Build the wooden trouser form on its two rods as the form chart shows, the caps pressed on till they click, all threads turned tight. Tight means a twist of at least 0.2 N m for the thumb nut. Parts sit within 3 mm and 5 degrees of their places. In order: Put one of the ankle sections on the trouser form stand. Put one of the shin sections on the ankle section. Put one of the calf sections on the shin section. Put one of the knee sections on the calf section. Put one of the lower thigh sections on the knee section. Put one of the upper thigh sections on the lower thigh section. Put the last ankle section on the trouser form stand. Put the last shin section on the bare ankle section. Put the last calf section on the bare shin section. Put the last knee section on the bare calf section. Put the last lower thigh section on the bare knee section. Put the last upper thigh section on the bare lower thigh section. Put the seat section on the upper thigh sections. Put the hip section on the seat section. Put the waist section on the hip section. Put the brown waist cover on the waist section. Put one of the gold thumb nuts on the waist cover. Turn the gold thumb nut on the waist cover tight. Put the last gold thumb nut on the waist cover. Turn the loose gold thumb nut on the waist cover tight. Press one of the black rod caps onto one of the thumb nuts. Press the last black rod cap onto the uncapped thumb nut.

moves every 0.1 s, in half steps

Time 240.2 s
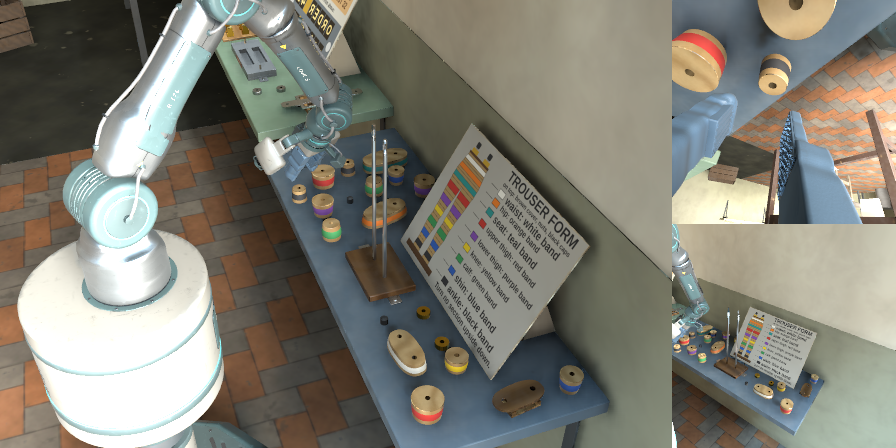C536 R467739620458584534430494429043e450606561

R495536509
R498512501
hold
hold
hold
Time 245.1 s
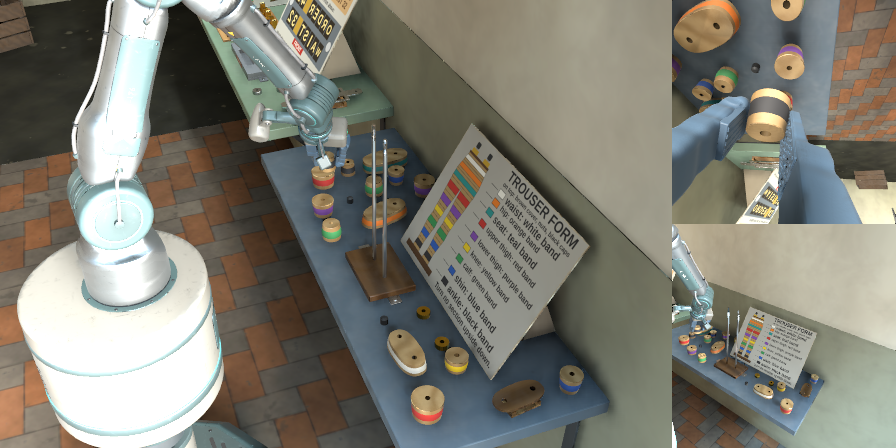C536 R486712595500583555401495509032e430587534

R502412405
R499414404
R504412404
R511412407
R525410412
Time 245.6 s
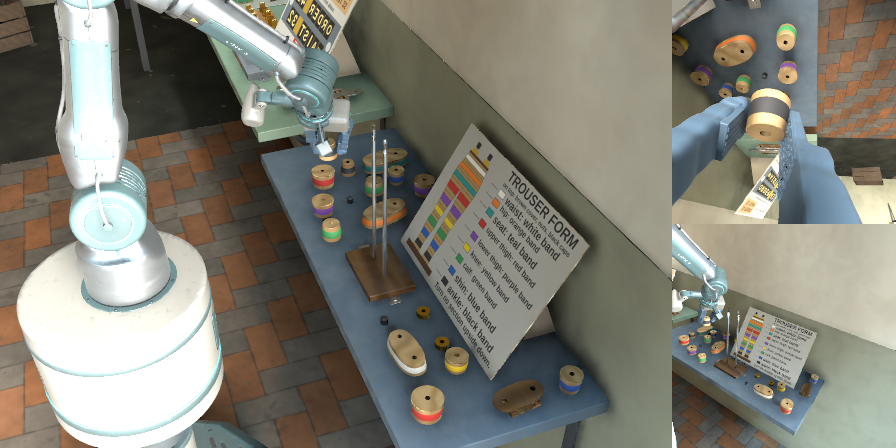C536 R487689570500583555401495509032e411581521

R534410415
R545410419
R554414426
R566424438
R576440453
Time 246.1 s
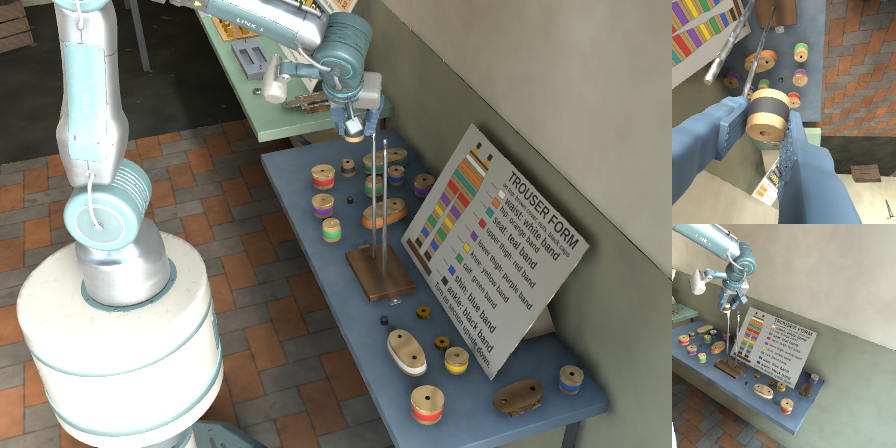C536 R500669552500584555401494509032e411581518

R574470480
R564496500
R536506508
R511502506
hold
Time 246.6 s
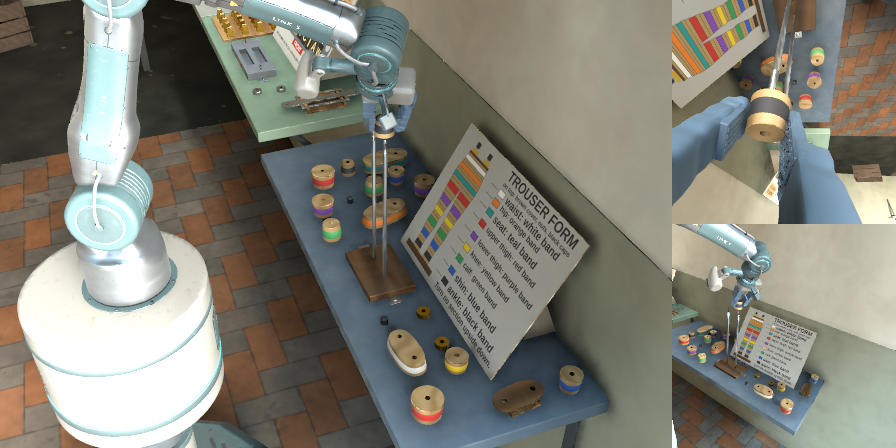C536 R513666550500583555401494508032e422583518

hold
R498498501
hold
hold
R496498502
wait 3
R499506498501498502500
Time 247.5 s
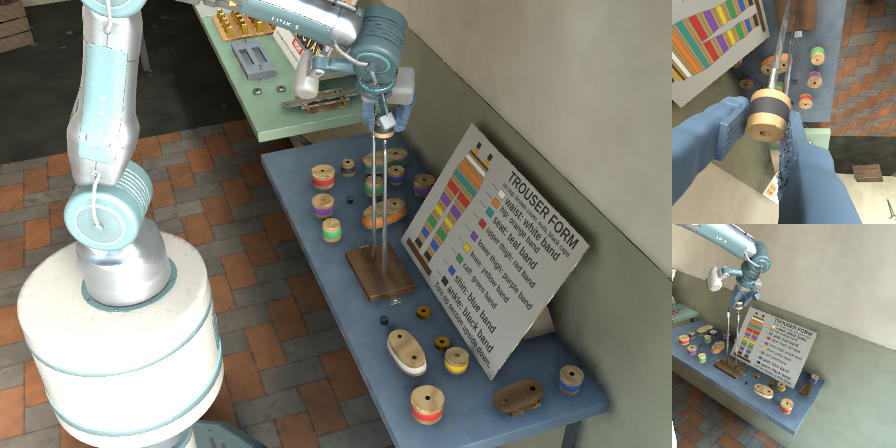C536 R513666550500583555401494508032e422583518

R501514497
R501522497501498502500
R499520498
R498512501
hold
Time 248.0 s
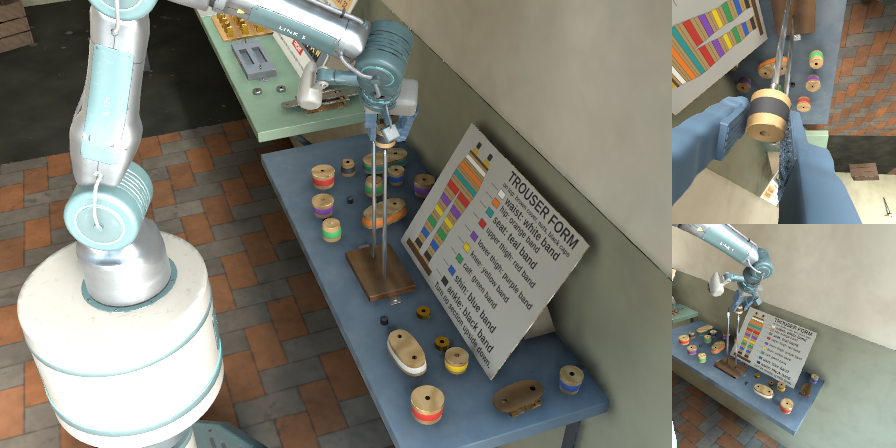C536 R513671550498583556400493507032e425584517

R496498502
hold
hold
hold
R498524501
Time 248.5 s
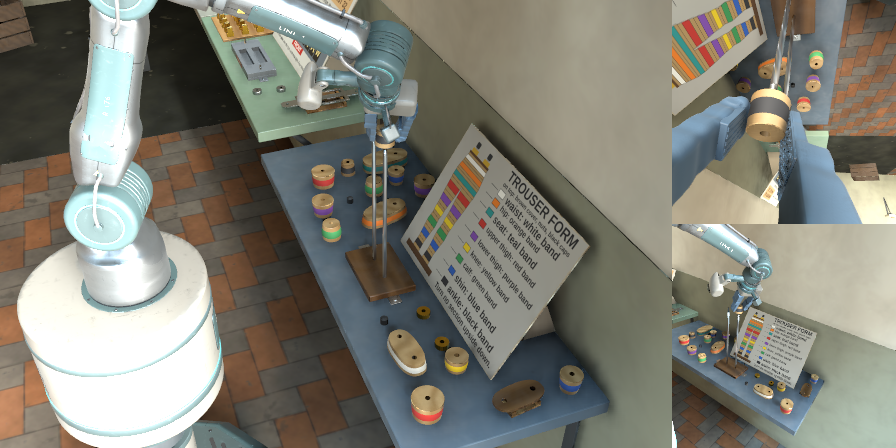C536 R513671550498583555400493507032e425584517

R498554501
R498582501
R498596501
R498604501
R499604503
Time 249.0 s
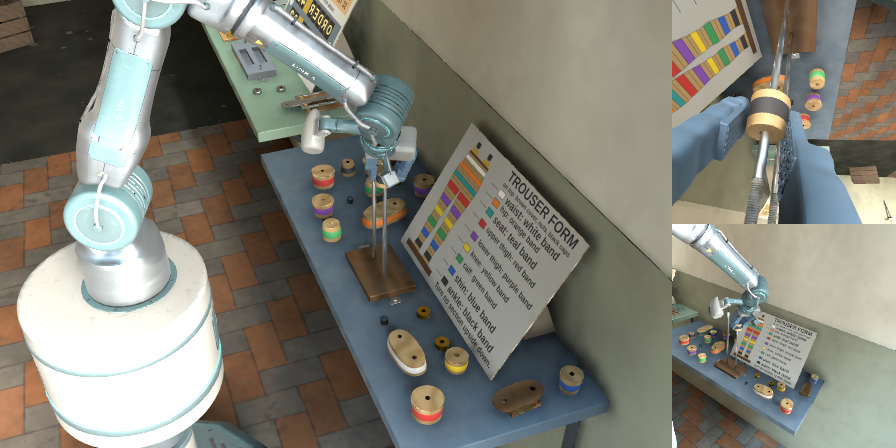C536 R513695550498583556401493507032e434587517

R498606501
R498604501
R498604501
R498604501
R499606503
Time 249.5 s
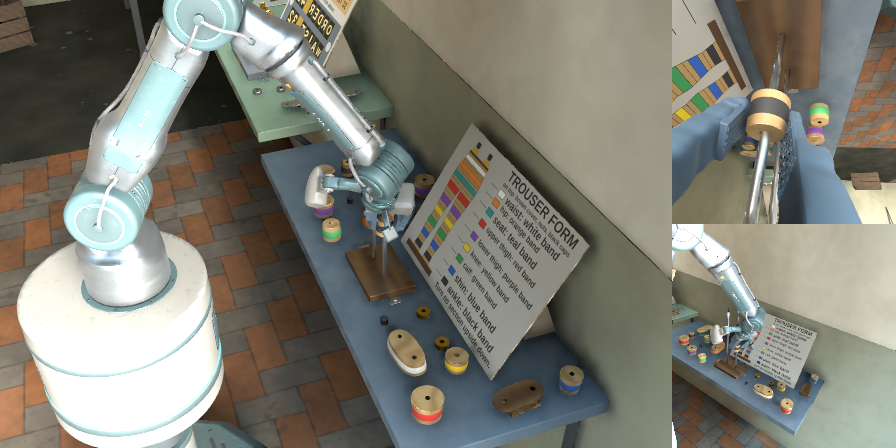C536 R513724550498583556401493507032e451596516

R499602503
R499600503
R499596503
R498576501
R498550501
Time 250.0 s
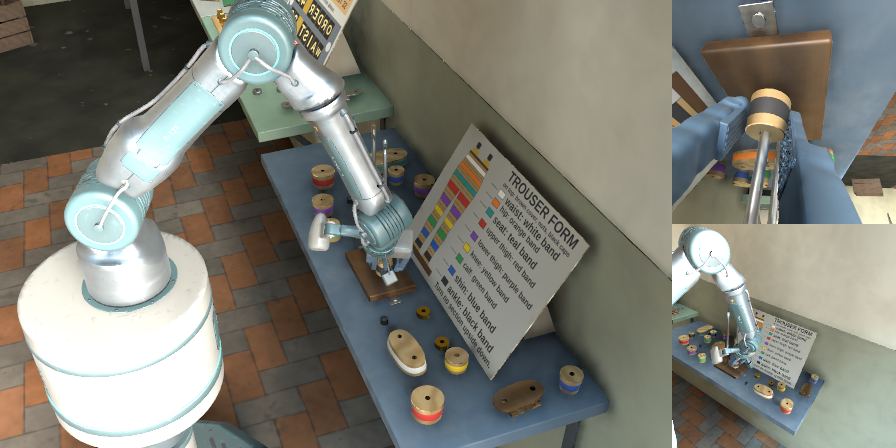C536 R513748550498583555401493507032e468609515

R498522501
R498506501
hold
hold
R498498501500500500511
hold
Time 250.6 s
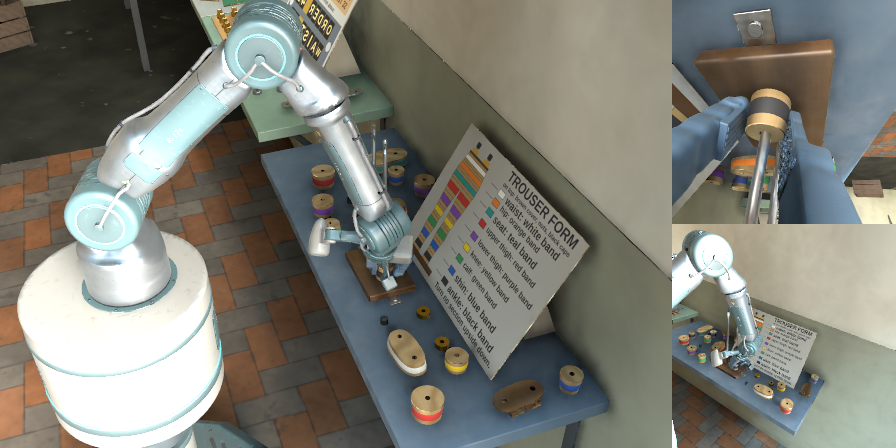C536 R513750550498583555401493507034e470611515

hold
hold
R498484495
R497462479
R500436461
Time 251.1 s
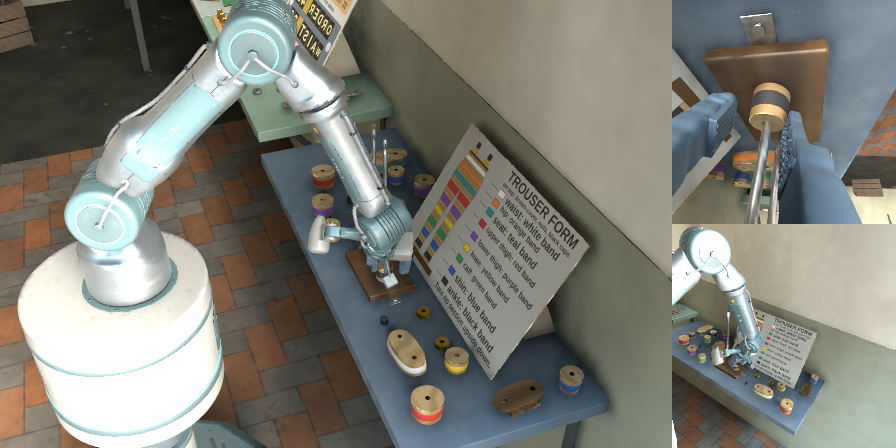C536 R513746548498583555401493507043e468609514

R505416443
R522420427500504500500
R546446412500506500500
R566470403500508500500
R576482401499510498500
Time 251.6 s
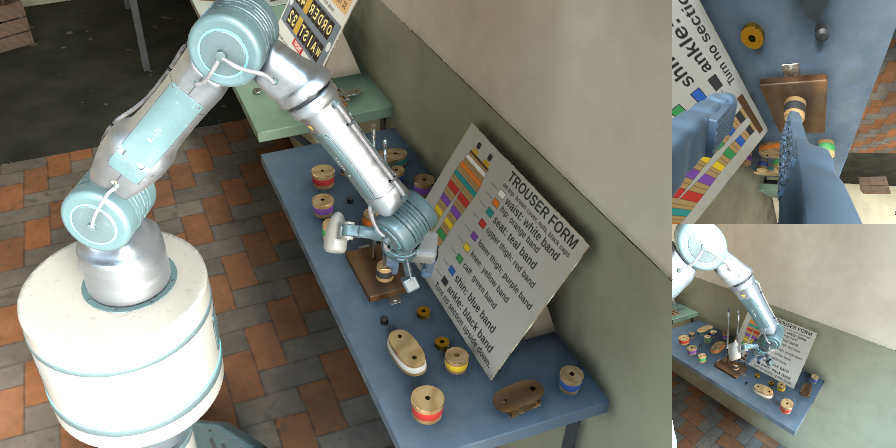C536 R522730528501583556401493511043e461604504

R576484401499512498500
R574486401499512498500
R577488402499512498500
R580490403498512496500
R581492407498514496500
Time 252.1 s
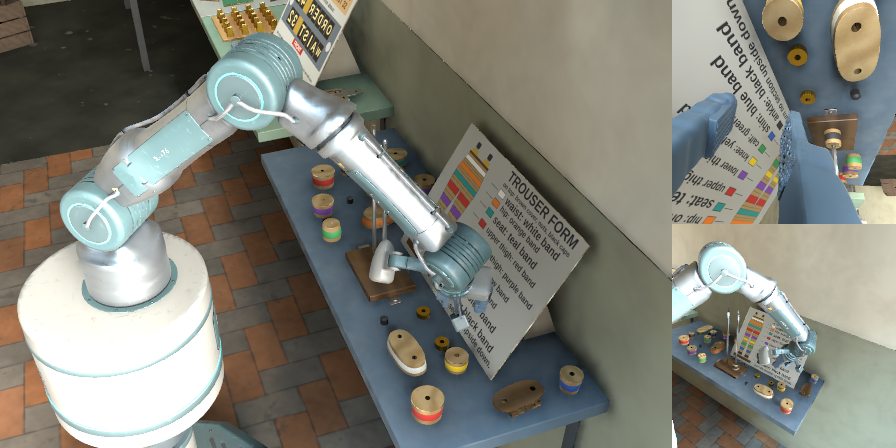C536 R545727499508583555403494522043e468614492

R584496408498516496500
R587504411498520496503
R594512417498524496500
R602518433498528495500
R613520454498532495500
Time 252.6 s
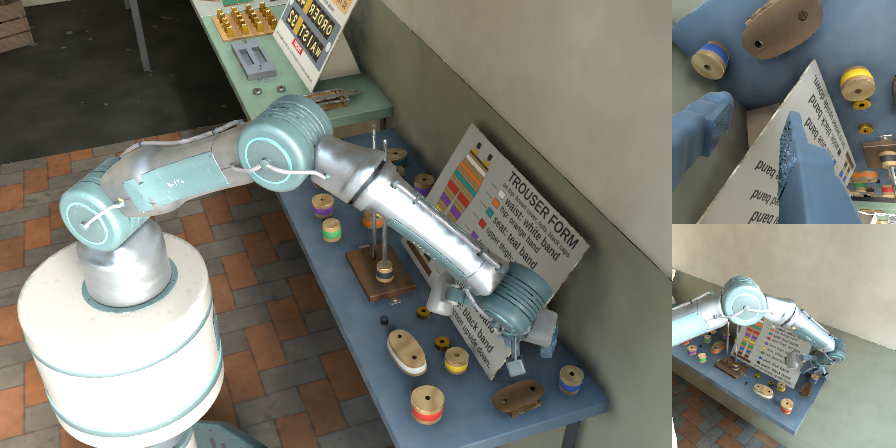C536 R570730477520584551409496541046e478632481

R614522485497536493500
R604528517495536493500
R575536530498526495500
R539548524498514496500
R511544510
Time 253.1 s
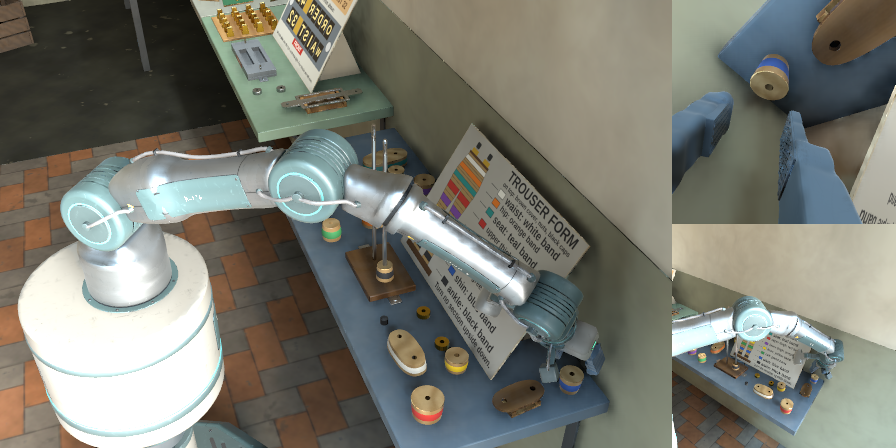C536 R589741479532584544420499560046e486647483

R501522506
hold
hold
R496498502
hold
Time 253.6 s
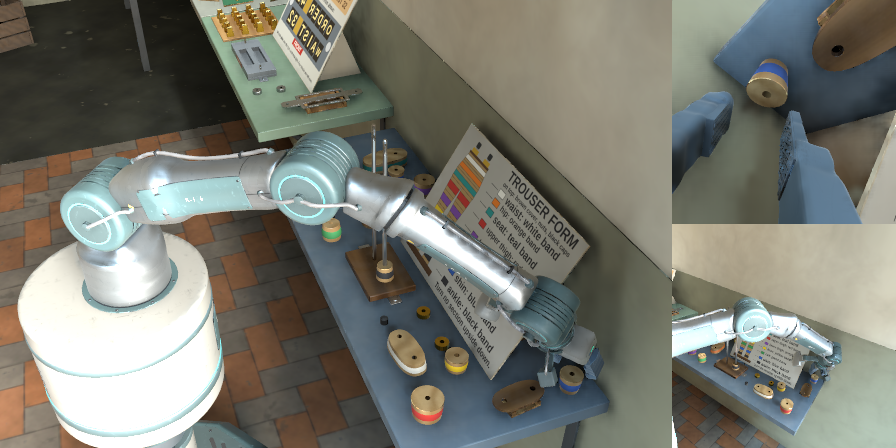C536 R589742480533584544420500560046e487648483

R498506501
R498520501
R498536501
R499542503
R502536504
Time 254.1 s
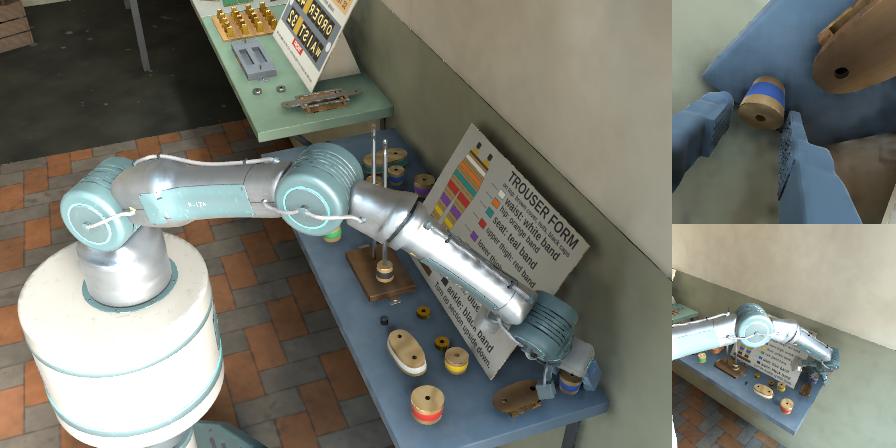C536 R590750480532584544420500560046e488653482

R502526504
R499514503
hold
hold
hold
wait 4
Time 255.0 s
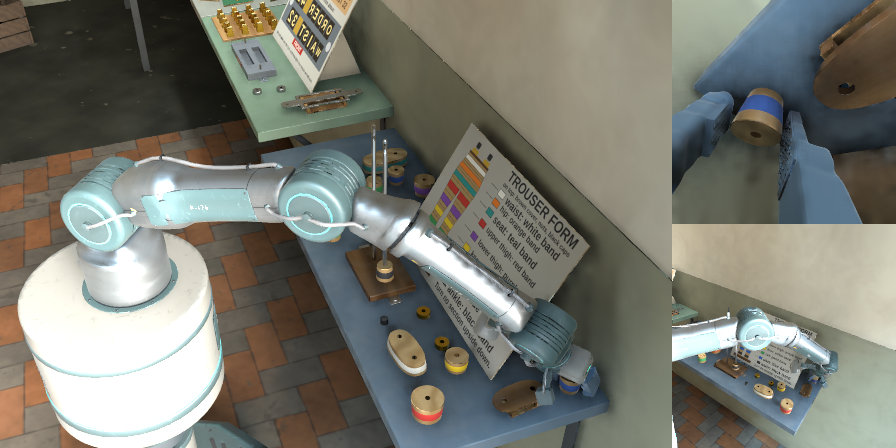C536 R590754480533584544420500560046e489656482

R496496502499500498484
hold
hold
hold
hold
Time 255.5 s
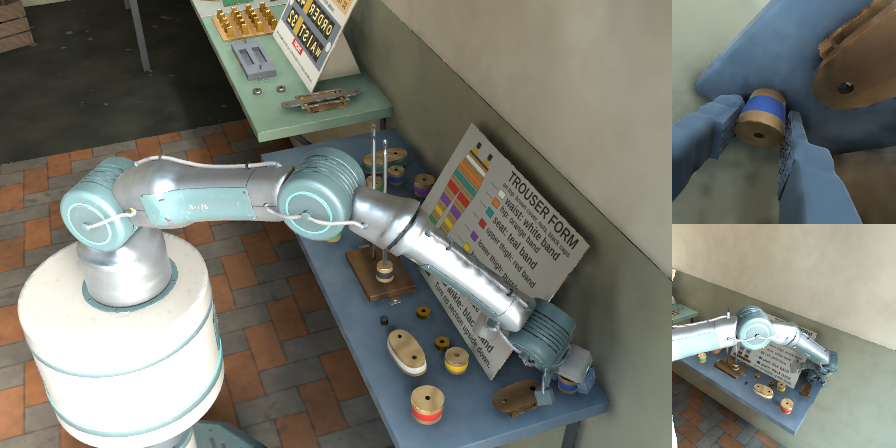C536 R590754480533584543420501560037e489655483

hold
R498480501
R497454499500500500490
R489426490500498500500
R475412474500496500500
R452408471500494500500
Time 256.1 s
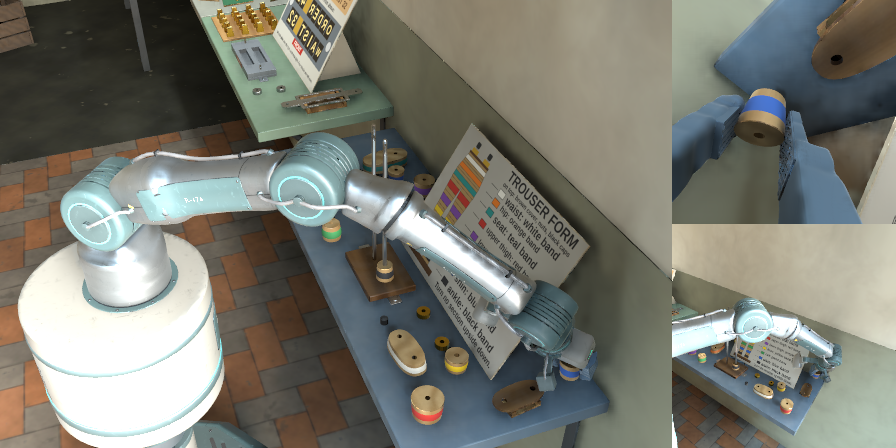C536 R588741478533584544419501559036e486647482

R424408488501492502500
R409410516501492502500
R410410549501492502500
R418416571501494502500
R424420584501494502500
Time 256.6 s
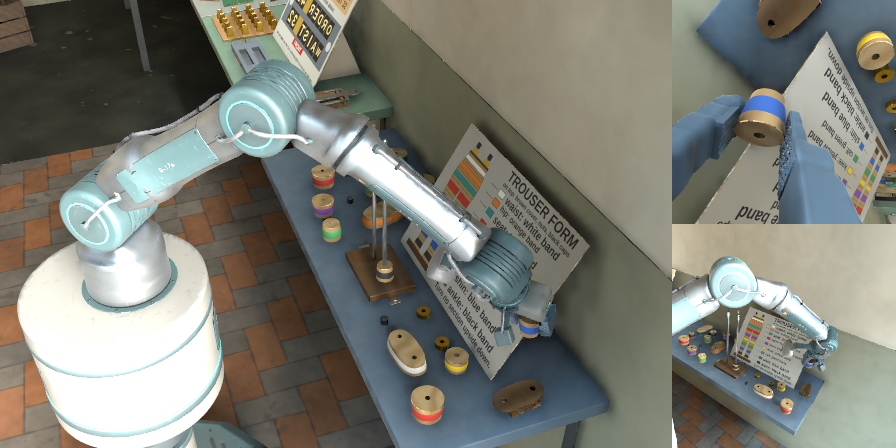C536 R570720482531583546417501555036e470618487

R426424590501494502500
R428424593501494502500
R430424594
R430424594501496502500
R429424593501494502500
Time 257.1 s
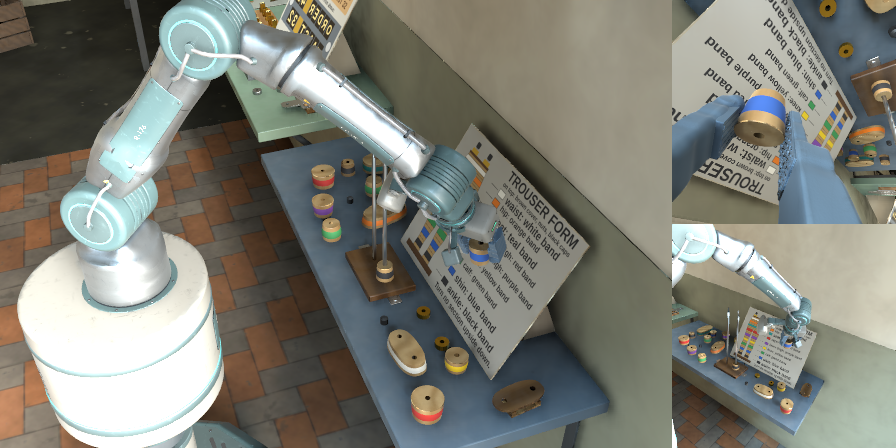C536 R550699507529584546415501552036e451597502

R428422589501494502500
R425422588501494502500
R422420585501494502500
R420418581503494501500
R420416575503494501500
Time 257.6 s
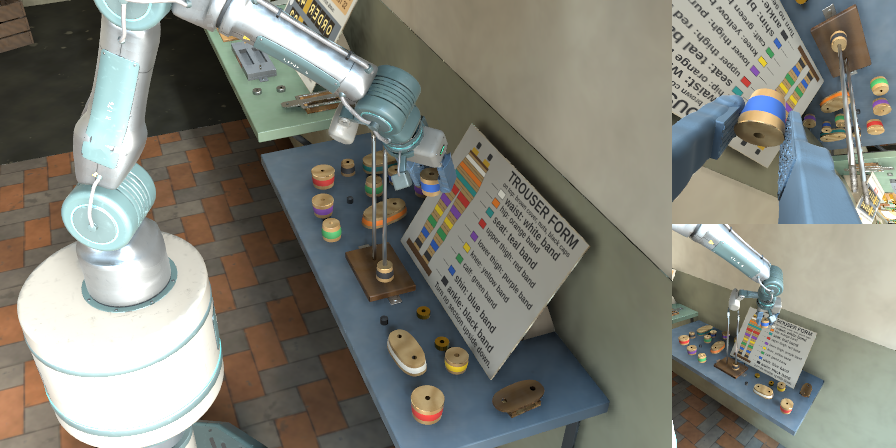C536 R531679529527584548413500549036e427585513

R421420574500494500500
R422428576501494502500
R437452576501494502500
R462484572
R483504556
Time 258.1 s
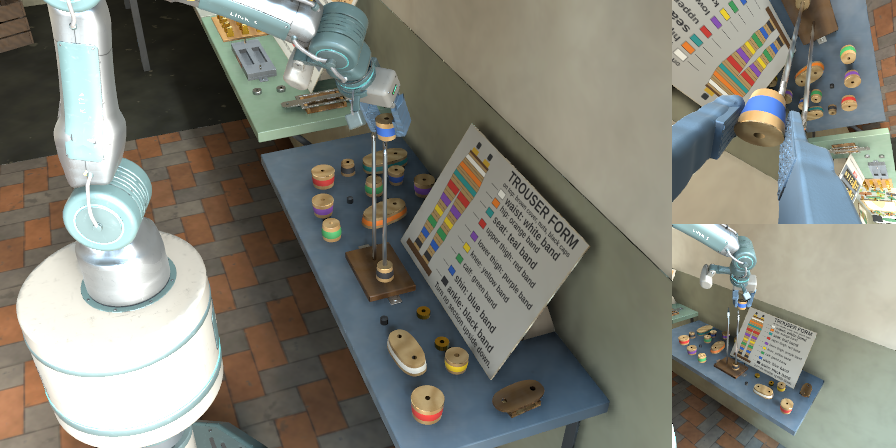C536 R514665548525584548411500545036e408581518

R495504528
hold
R497496499502500499500
hold
hold
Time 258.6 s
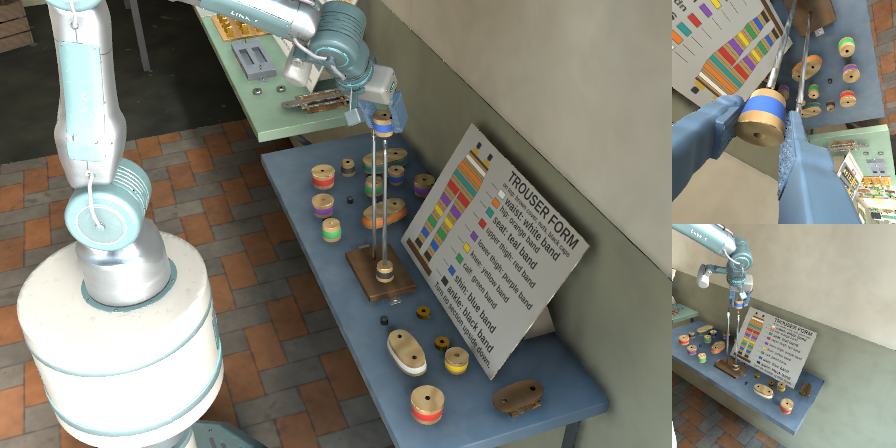C536 R514666552524584549411500545036e408581519

R500506500
R499514498503498501500
R499520498
R499526498
R498544501
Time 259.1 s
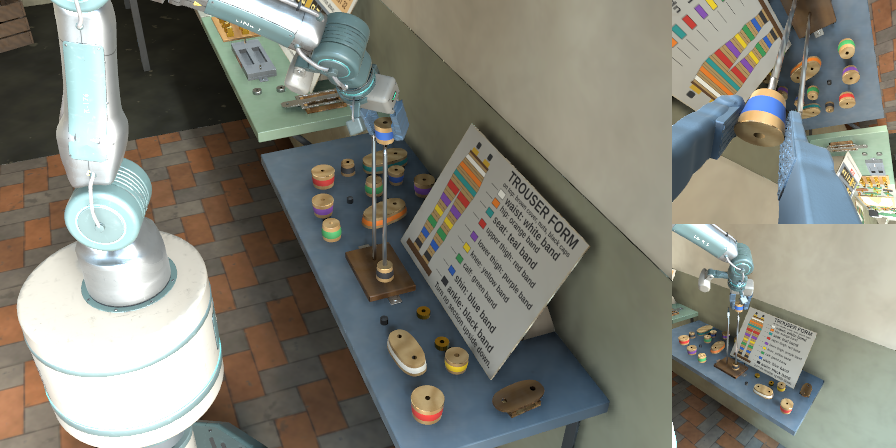C536 R514670551523583550410499544036e410581519

R496564502
R498586501
R498600501
R498608501
R498608501
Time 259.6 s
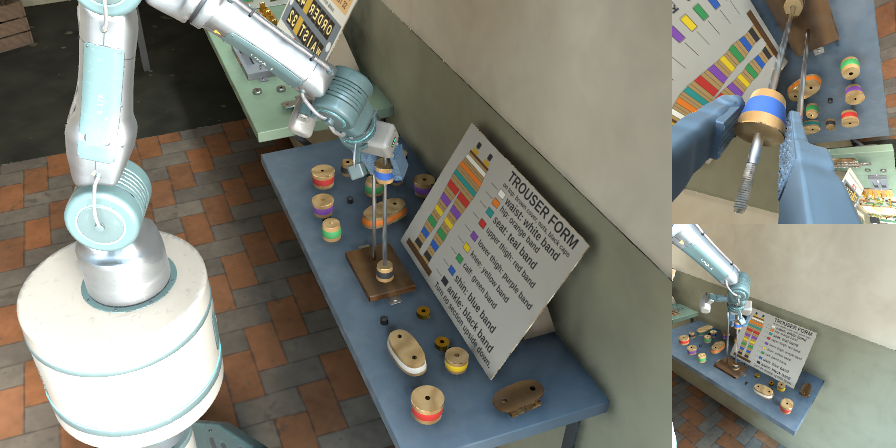C536 R514693551524583550410499544036e422583518

R498608501
R498608501
R498608501
R498608501
R499606503
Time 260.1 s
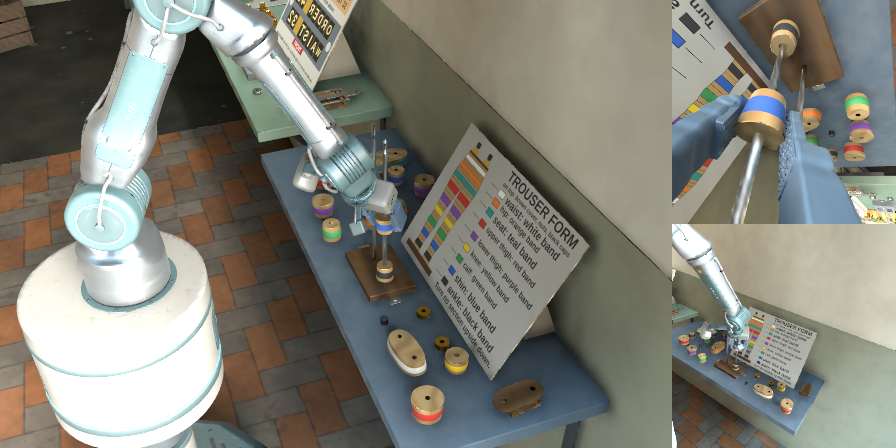C536 R514723551523583550410499544036e443591518

R499600503
R499578503
R499554503
R498526501
hold
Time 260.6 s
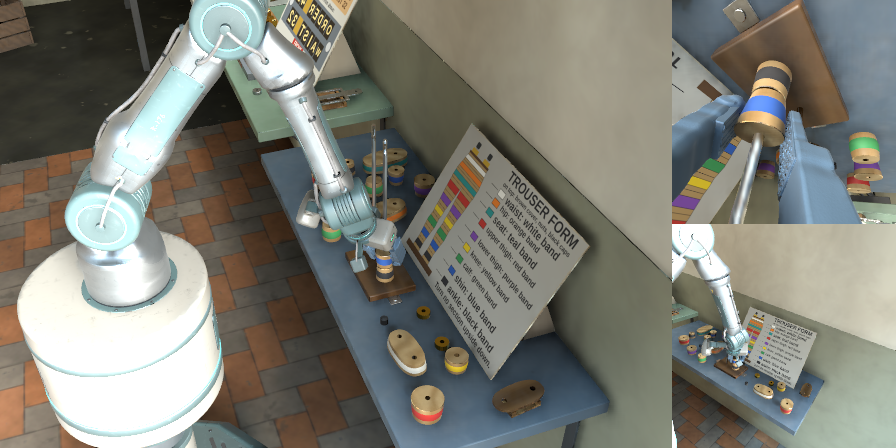C536 R514741551523583550410499544036e459601518

hold
R499498503500500500510
hold
hold
hold
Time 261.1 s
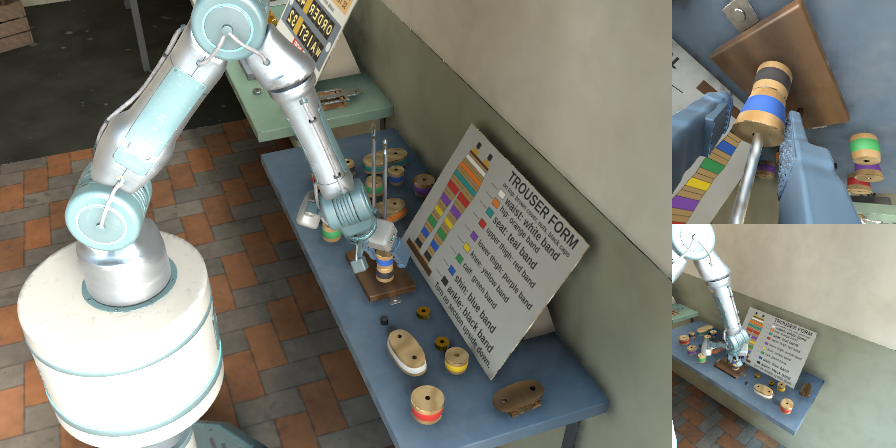C536 R514742551523584550410499544046e459601518

R495492498
R490470487
R480446474
R464422463500498500500
R445418461500492500500
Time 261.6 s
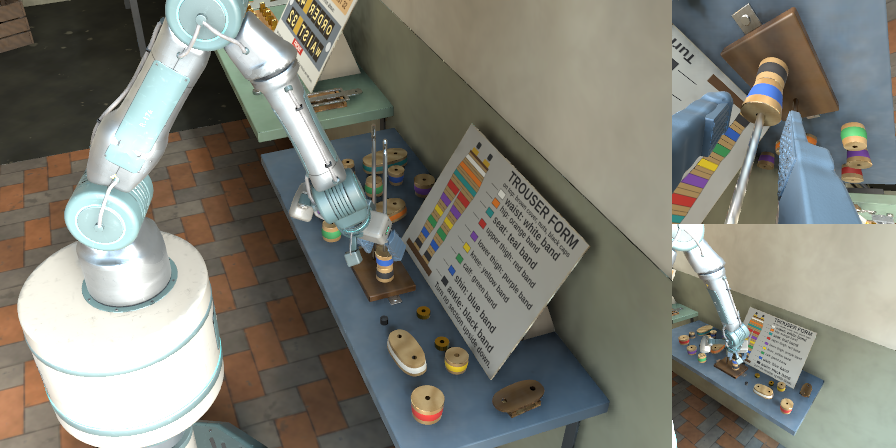C536 R510732546523583550410499544046e449594516

R415450490499480503500
R393494530500468504503
R410518579500462504500
R444520610500458504504
R465520627500458504500
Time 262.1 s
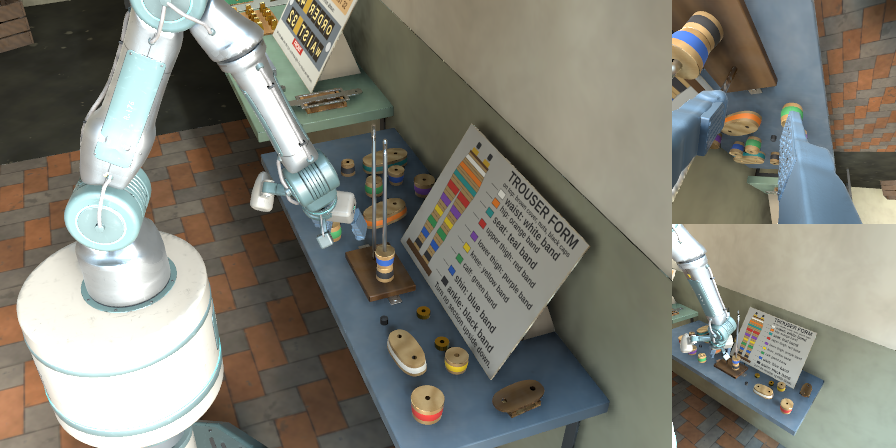C536 R490728557508584554402497518050e441590520

R472520630500462504500
R472524624502466504500
R469532608503472501500
R476548570503482501500
R488556532
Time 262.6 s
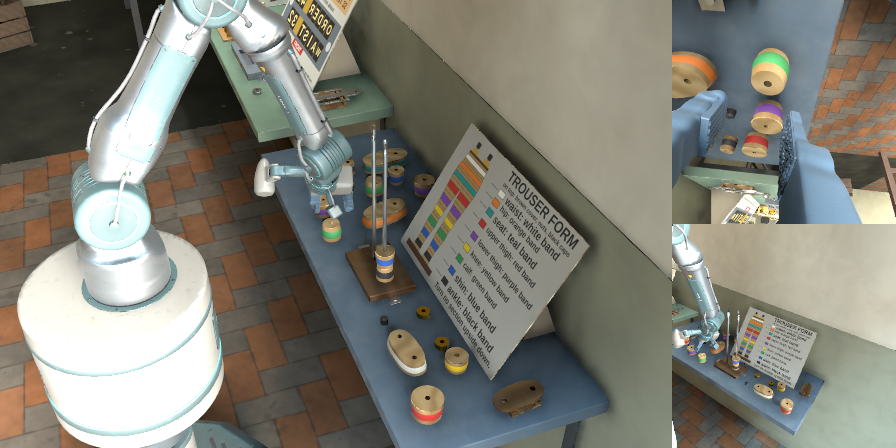C536 R484737586491584553401495491050e450597537

R499538507
hold
R497498499
hold
R498502501
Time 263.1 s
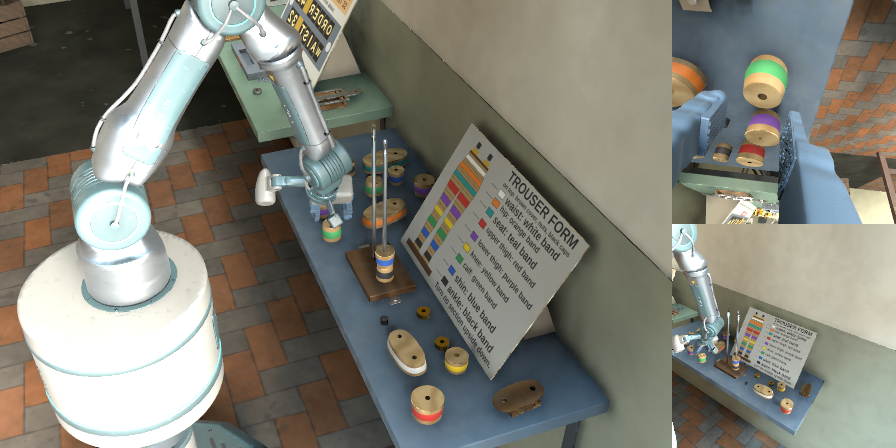C536 R483742587490584554401494491050e454600539

R500514500
R498530501
R499540503
R500540504
R499532503
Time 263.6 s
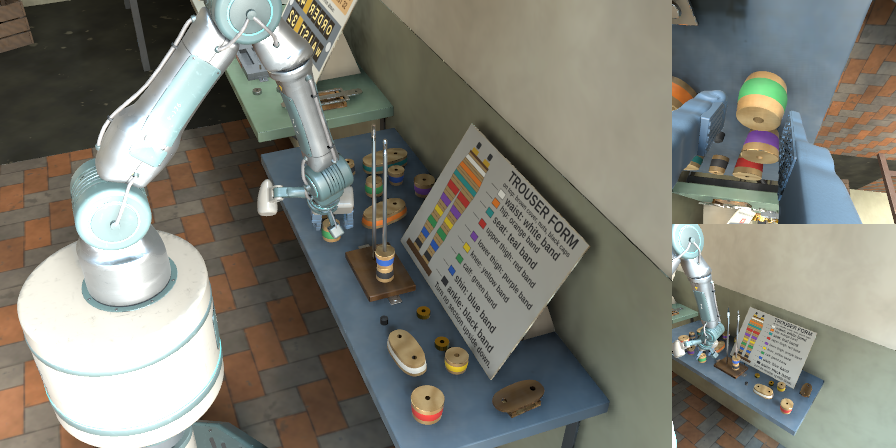C536 R484750587490584554401494491050e461606541

R498522501
R498510501
hold
hold
R499498498
hold
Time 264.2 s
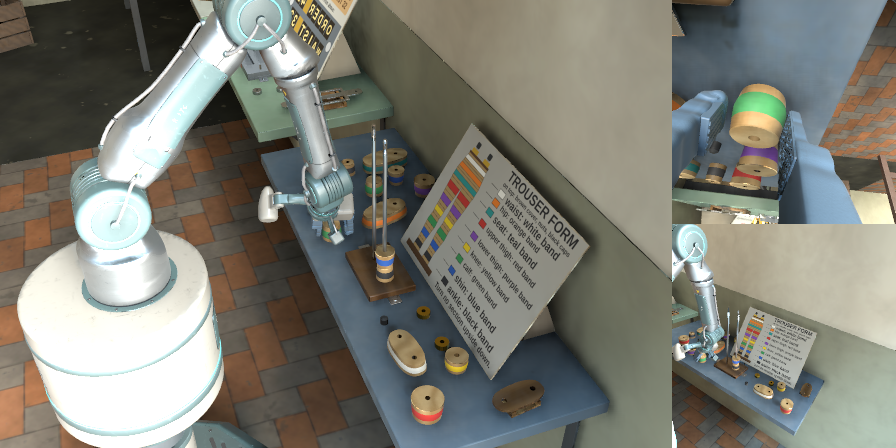C536 R483754587490584554401494491050e463608542

hold
hold
R499500498
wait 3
R500496500500500500485
hold
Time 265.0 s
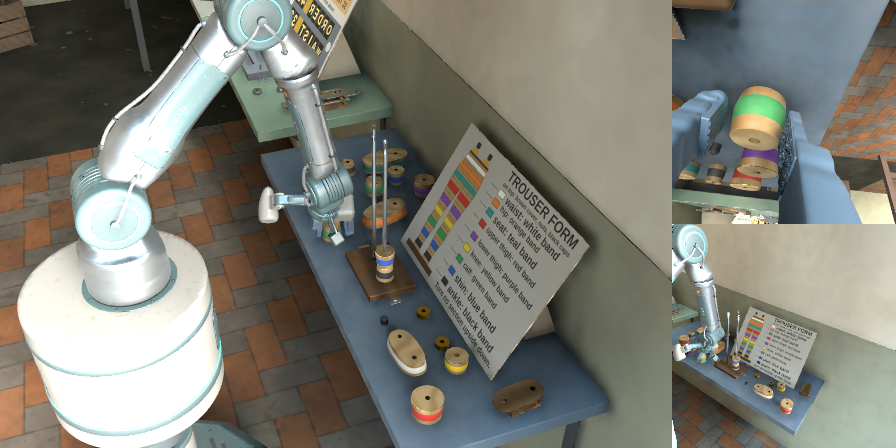C536 R484754587490584554401494491050e464608542

hold
hold
R497498499
hold
R497484499500500500490
R497460499
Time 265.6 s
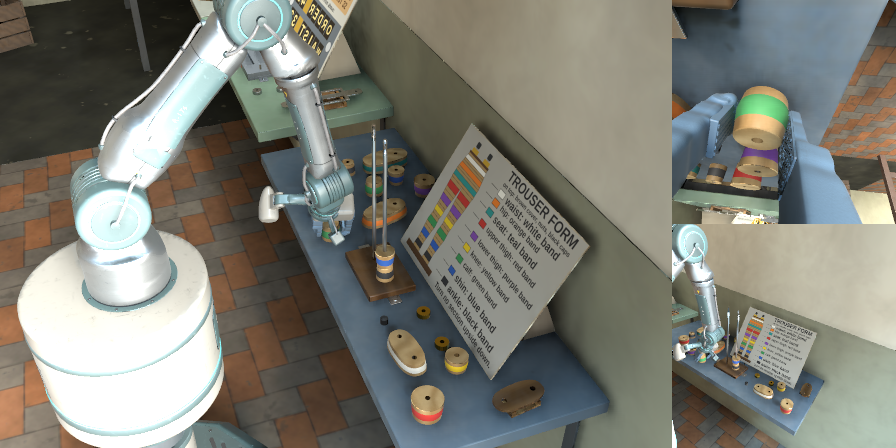C536 R484753587490584554401494491041e463608542

R498432495
R499412487
R503400472
R506396454
R506396440
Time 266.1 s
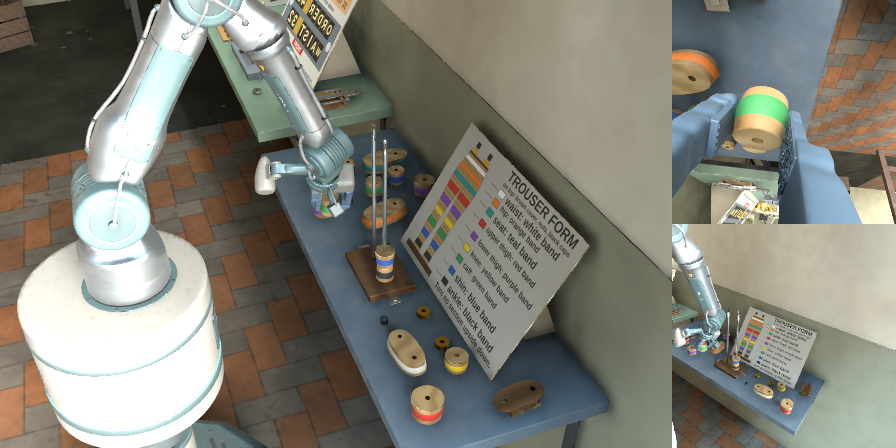C536 R485730582491584554401495491041e445593533

R506396434
R503396433
R503396433
R506396434
R514396437
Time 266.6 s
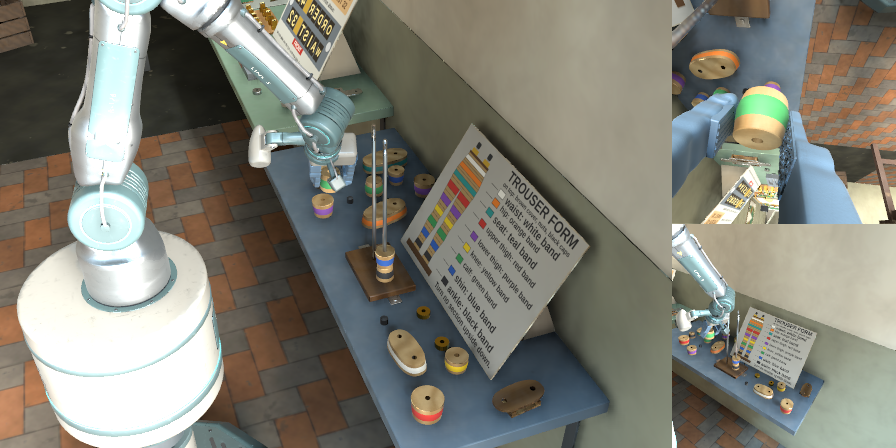C536 R486703564491583554401495491041e423584521

R522396442
R532396444
R539394450
R544394452
R553406461
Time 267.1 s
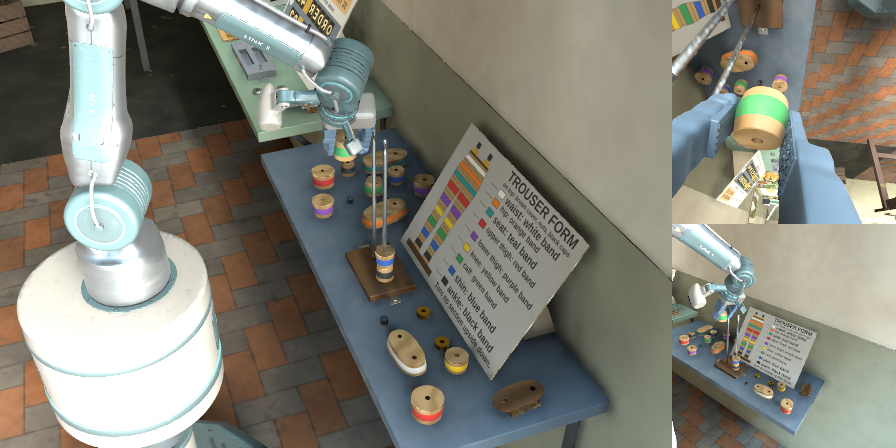C536 R495676550490584554401494491041e415582518

R566424475
R569452493502500499500
R564484511
R545502517
R521504513
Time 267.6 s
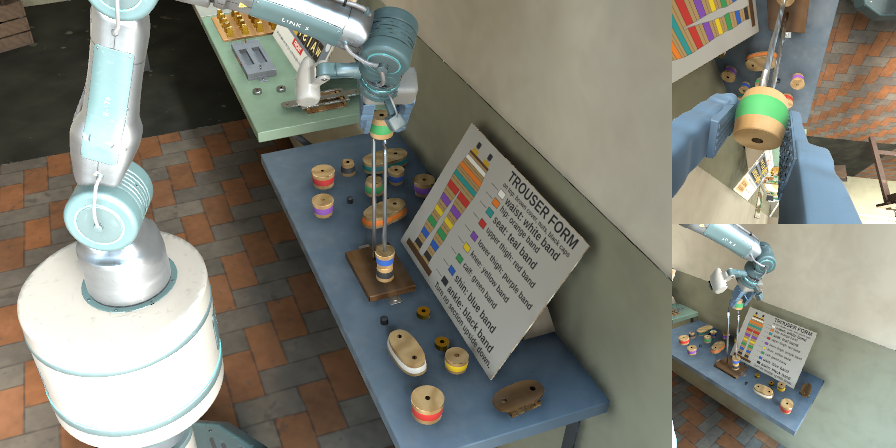C536 R511666548490583554401494491041e426584517

hold
hold
hold
hold
hold
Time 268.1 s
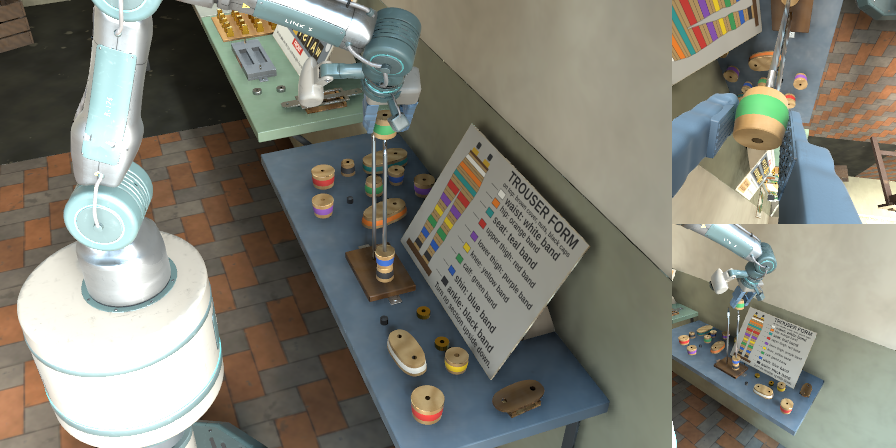C536 R512666549491583555401495491041e426585517

hold
hold
R496506502
R498514501
R498520501
R498526501
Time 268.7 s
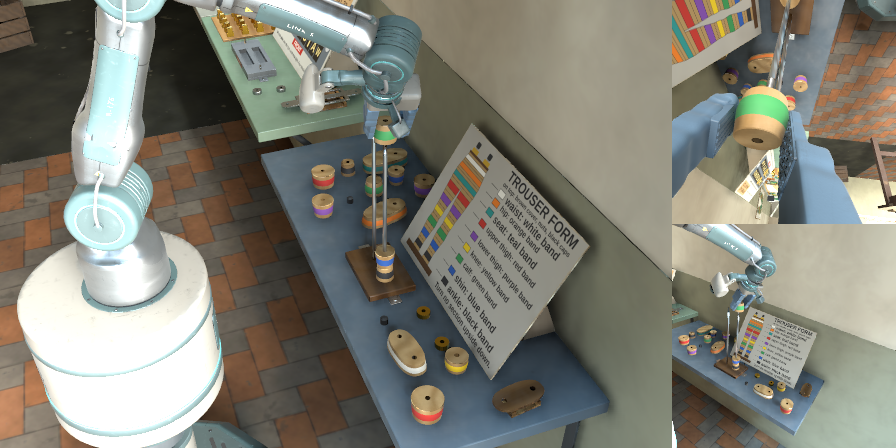C536 R512670549491583555401495491041e427585517

R496548502
R498572501
R498594501
R498606501
R498610501
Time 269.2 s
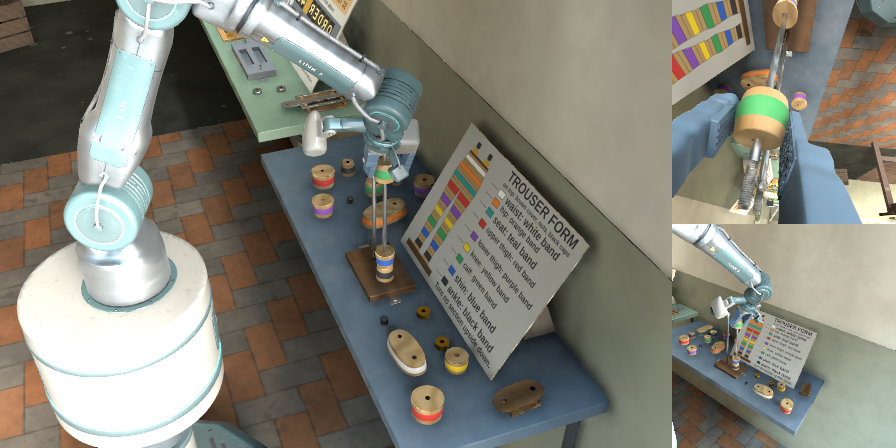C536 R512690549490583555401495491041e436588517

R498610501
R498610501
R499610503
R499608503
R499602503
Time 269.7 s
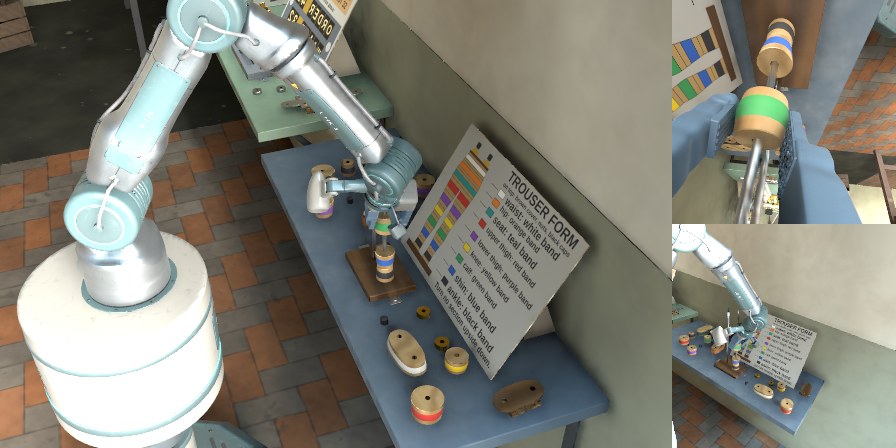C536 R512722549491583555401495491041e452596516

R499580503
R498556501
R498526501
hold
hold
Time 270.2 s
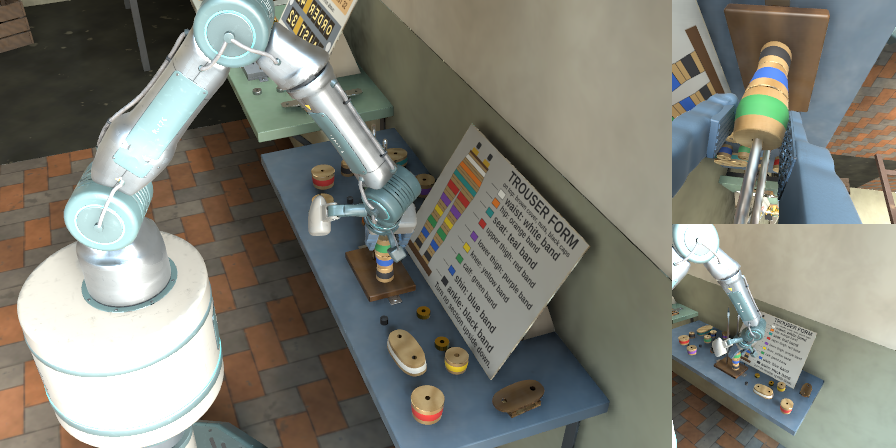C536 R511733549491583554401495491041e460602516

R499498503500498500510
hold
hold
hold
R499494498
